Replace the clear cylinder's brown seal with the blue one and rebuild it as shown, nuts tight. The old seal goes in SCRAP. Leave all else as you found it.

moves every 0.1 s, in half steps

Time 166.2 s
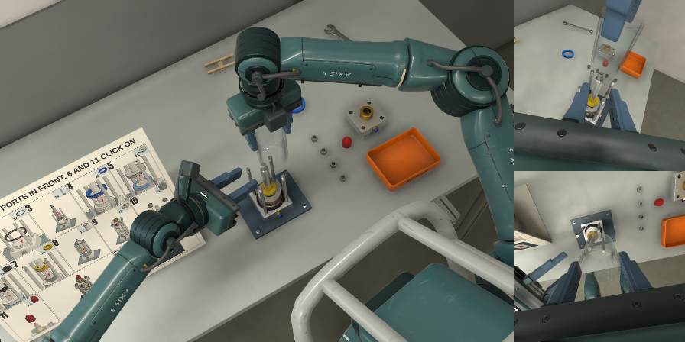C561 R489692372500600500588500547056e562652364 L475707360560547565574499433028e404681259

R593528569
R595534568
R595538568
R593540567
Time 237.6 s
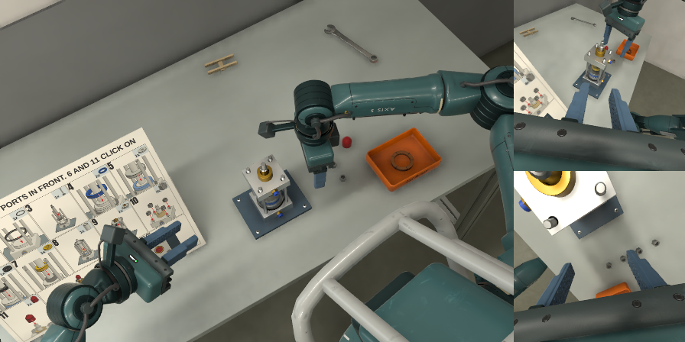C561 R507731375500600500471500596078e581677372 L450699330559547566575501433030e405682220

R571580524502388499500
R566578523500392500500e561530495
R554568518499408498500
R540552514501430497500
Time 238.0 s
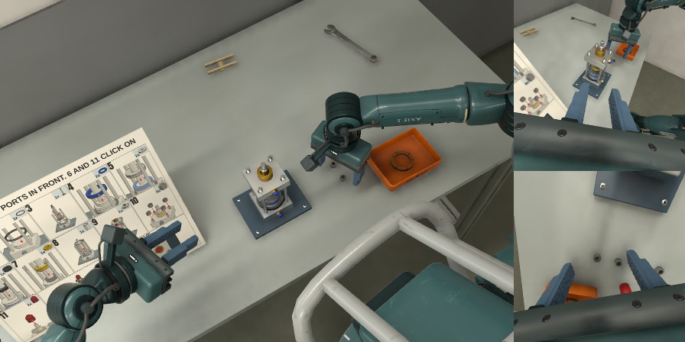C561 R520746379500600500416501554078e593683372 L450699330559547566575500433030e405682220

R521528508502460499500
R509510501
hold
hold
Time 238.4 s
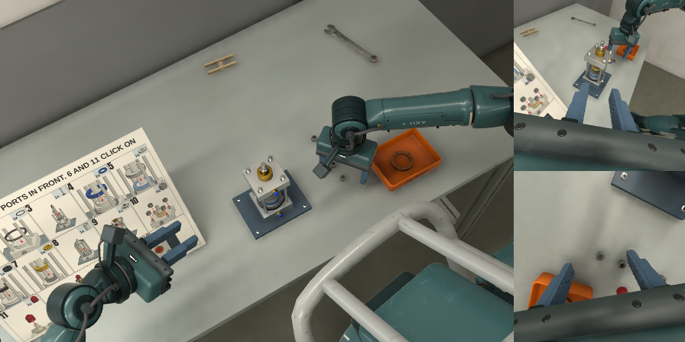C561 R522748379500600500410500544078e596685371 L450699330559547566575501433030e405682220

R498512501500502500460
R496524501498502501460
R498530501498502501460
R500526500
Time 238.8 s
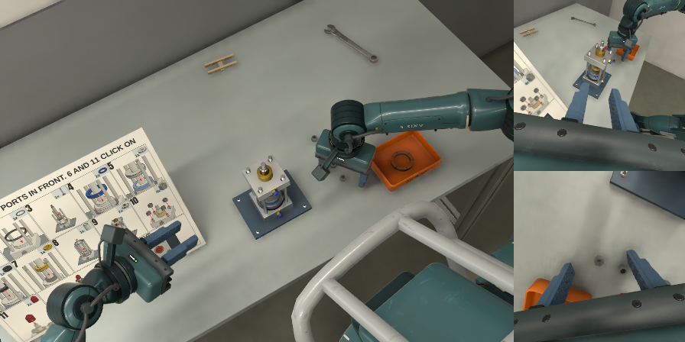C561 R522753380500600499411500545076e595687371 L450699330559547566575501433030e405682220

R500516500
R498506501500500500460
R500502500500500500460
R500500500500500500468
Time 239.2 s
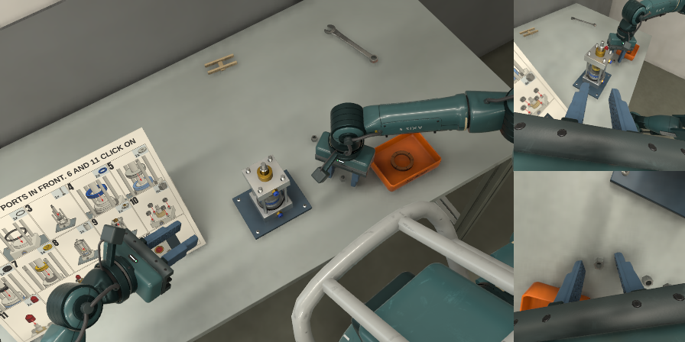C561 R521754380500600499411500545040e595688371 L450699330559547566575501433030e405682220

R500500500
hold
hold
hold
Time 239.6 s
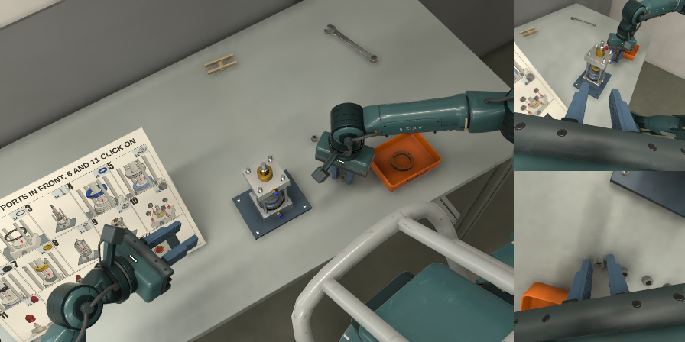C561 R521754380500600499411500545021e595688371 L450699330559547566575501433030e405682220

R500500500500500500478
hold
hold
hold
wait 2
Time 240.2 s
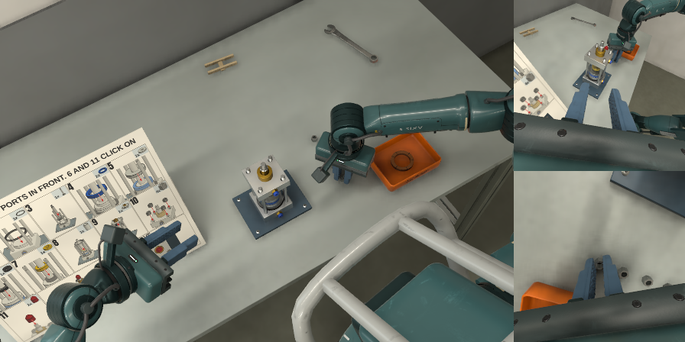C561 R521754380500600499411500545012e595688371 L450699330559547566575501433030e405682220

R500474500
R497446499500494500500
R485422492503460501500
R472414484500424500500
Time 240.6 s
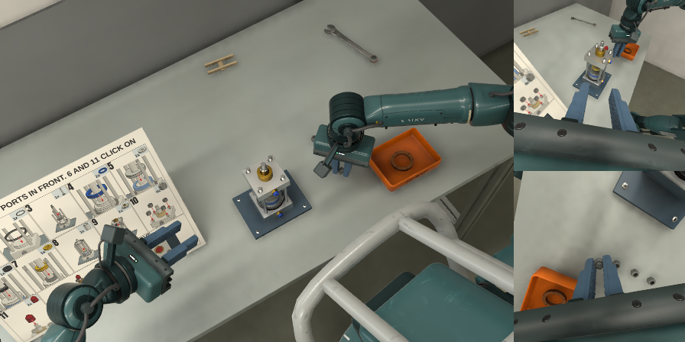C561 R519743379499600500404499527012e595684371 L450699330559547566575501433030e405682220

R453408477500400500500
R440410471500394500500e439454505
R432416465502392499500
R428420464502392499500
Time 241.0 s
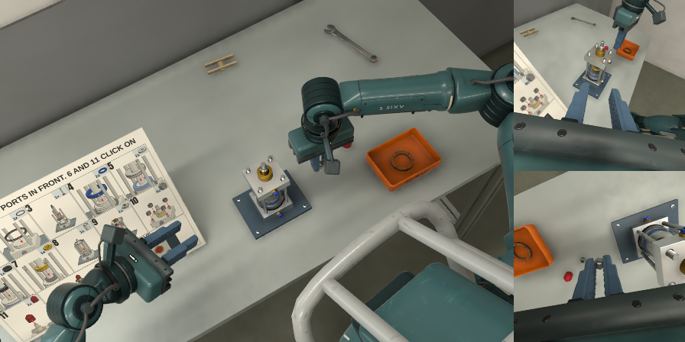C561 R507724372500600500412500453012e584675372 L450699330559547566575501433030e405682220

R423428462502392499500
R423438462500394500500
R435468466500410500500
R452496475500434500500
